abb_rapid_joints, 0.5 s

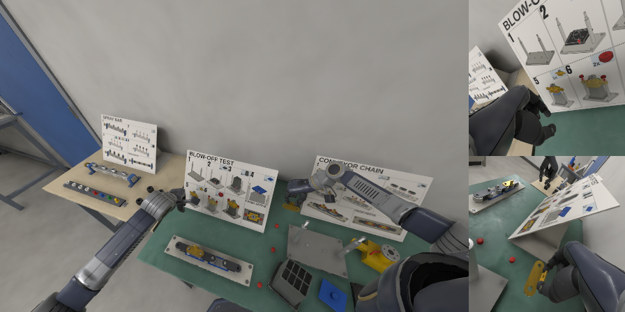R joints 71 70 -101 76 109 -61 -67, 461 -306 112, -9 2 -100, 44 90 -2, 9, tips 15 29 124, 15 61 126, 7 45 63, -10 42 56, -22 42 51. L joints 60 38 -90 103 16 -71 40, 493 172 111, -1 0 -100, -100 0 1, 5, tips 15 -32 124, 15 -62 125, 6 -43 74, -10 -40 66, -21 -40 59. Torso joints 718. Base. Camera 117 -11 735, 73 -8 -68, -11 -99 0
T_ROB_R: MoveAbsJ [70.7,70.5,-101.0,76.1,109.2,-61.3,-66.6], vmax, fine, tool0;
T_ROB_R: g_MoveTo 8.7;
T_ROB_R: Set_thumb [15.4,29.4,124.5];
T_ROB_R: Set_index [15.4,61.2,125.7];
T_ROB_R: Set_middle [6.7,45.0,62.8];
T_ROB_R: Set_ring [-10.4,42.2,56.0];
T_ROB_R: Set_little [-21.8,41.5,51.1];
T_ROB_L: MoveAbsJ [59.8,37.9,-90.0,102.9,15.5,-71.1,40.4], vmax, fine, tool0;
T_ROB_L: g_MoveTo 5.4;
T_ROB_L: Set_thumb [14.5,-32.1,124.4];
T_ROB_L: Set_index [15.5,-61.6,125.2];
T_ROB_L: Set_middle [6.0,-43.4,73.9];
T_ROB_L: Set_ring [-9.8,-40.4,65.8];
T_ROB_L: Set_little [-21.1,-39.5,59.3];
Set_torso [717.9];
Set_base [0.0,0.0,0.0];

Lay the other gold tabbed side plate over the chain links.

T_ROB_R: MoveAbsJ [76.0,74.8,-107.4,102.6,100.1,-52.4,-44.1], vmax, fine, tool0;
T_ROB_R: g_MoveTo 0.0;
T_ROB_R: Set_thumb [17.0,43.7,120.6];
T_ROB_R: Set_index [17.4,47.8,121.5];
T_ROB_R: Set_middle [6.7,45.0,62.7];
T_ROB_R: Set_ring [-10.6,42.5,55.6];
T_ROB_R: Set_little [-21.1,40.7,51.8];
T_ROB_L: MoveAbsJ [59.7,37.9,-90.0,102.8,15.5,-71.1,40.4], vmax, fine, tool0;
T_ROB_L: g_MoveTo 5.5;
T_ROB_L: Set_thumb [14.6,-31.9,124.4];
T_ROB_L: Set_index [15.1,-61.8,125.2];
T_ROB_L: Set_middle [5.8,-43.1,73.7];
T_ROB_L: Set_ring [-9.8,-40.4,65.0];
T_ROB_L: Set_little [-20.8,-39.5,59.4];
Set_base [-0.1,0.1,0.0];
